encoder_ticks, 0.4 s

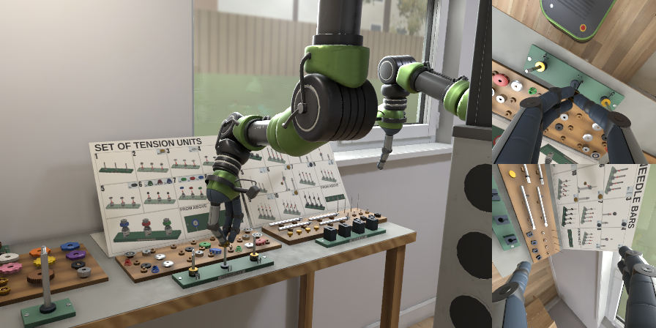R joints 5 -15 124 -5 -104 -5, 457 -266 256, 69 -8 -72, 72 4 69, 126, tips 0 -75 146, 12 74 147, -12 74 147. L joints -5 -7 91 -31 -103 -60, 383 241 86, 3 -5 -100, -44 89 -6, 0, tips 0 8 145, 12 -8 146, -12 -9 146. Torso joints 814. Base. Camera -420 669 423, 84 -50 -19, -51 -86 2
2106,1872,3456,1994,863,1993,126,0,-75,146,12,74,147,-12,74,147,1987,1970,3078,1692,878,1364,0,0,8,145,12,-8,146,-12,-9,146,814,0,0,2048

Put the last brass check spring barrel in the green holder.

2106,1872,3456,1994,863,1993,126,0,-75,146,12,74,147,-12,74,147,1988,1974,3050,1695,899,1377,0,0,3,143,12,-4,144,-12,-5,145,814,0,0,2048
